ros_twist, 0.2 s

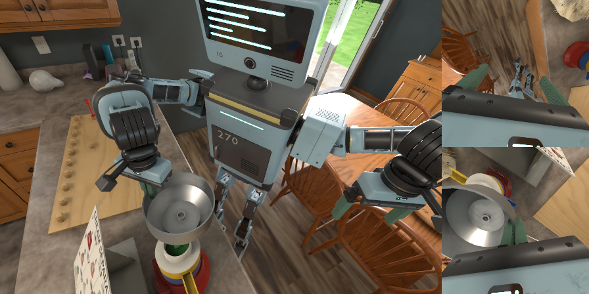R 480 -51 342, 2 -2 -100, 25 -97 2, 4. L 271 403 388, 0 0 -100, 49 -87 0, 110. Base. Camera 649 237 797, -63 -36 -69, -54 84 6

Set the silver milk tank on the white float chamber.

right_twist: {linear: {x: 0.051, y: 0.022, z: -0.005}, angular: {x: 0.05, y: 0.00, z: 0.00}}
right_gripper: {position: 0.000}
left_twist: {linear: {x: 0.000, y: 0.000, z: 0.000}, angular: {x: 0.00, y: 0.00, z: 0.00}}
left_gripper: {position: 0.110}
cmd_vel: {linear: {x: 0.000, y: 0.000}, angular: {z: 0.00}}
